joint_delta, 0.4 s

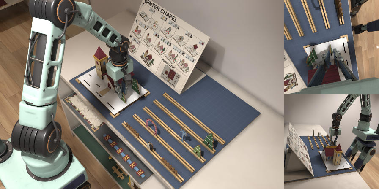R joints -33 33 -16 113 15 35 98, 449 153 908, 0 0 -100, -100 0 0, 15. Torso joints 399. Base. Camera -45 -543 1914, 42 48 -77, 75 -66 0

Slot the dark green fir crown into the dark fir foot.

R493451480495480553506507 B500500500
